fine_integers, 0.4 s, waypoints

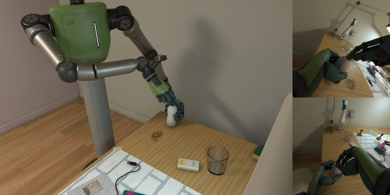R 435 342 893, -4 41 -91, 100 9 -1, 0, tips 14 43 122, 24 65 125, 5 50 122, -10 40 62, -21 40 56. L 449 342 818, 71 -65 -26, -68 -74 0, 29, tips 17 -22 124, 21 -64 125, 4 -67 125, -12 -70 122, -28 -69 109. Camera 1259 -4 1387, -85 23 -47, 29 95 -6
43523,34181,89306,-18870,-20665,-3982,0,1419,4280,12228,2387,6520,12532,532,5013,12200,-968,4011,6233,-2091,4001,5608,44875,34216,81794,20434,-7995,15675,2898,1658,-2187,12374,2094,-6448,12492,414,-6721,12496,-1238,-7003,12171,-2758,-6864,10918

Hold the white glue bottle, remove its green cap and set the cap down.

43530,34242,91260,-18733,-20646,-4177,0,2028,7354,10409,2087,4620,11832,507,3973,11566,-968,4011,5933,-2122,4098,5284,44755,34139,81391,20445,-7987,15656,1450,1451,-5893,10973,2002,-4304,11690,402,-5399,12006,-1223,-6470,12046,-2711,-6545,10834
